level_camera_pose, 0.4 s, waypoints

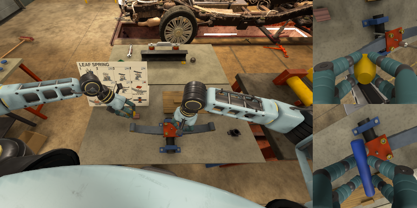R 114 503 210, 1 100 0, -91 0 41, 12, tips 17 -18 130, 19 10 130, -19 17 131, -19 -11 130. L -126 507 274, 47 88 -4, 86 -47 -20, 7, tips 18 11 130, 19 -12 129, -19 -11 130, -19 11 129. Base. Head 12 57. Camera 775, 0 84 54, 100 0 0
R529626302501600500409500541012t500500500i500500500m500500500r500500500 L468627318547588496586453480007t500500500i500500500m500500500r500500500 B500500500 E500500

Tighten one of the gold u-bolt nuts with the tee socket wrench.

R529626302501600500408501538001t502530485i500465474m500458472r500534476 L468627318547588496586453480000t497477488i503536474m503536474r503464473 E499500
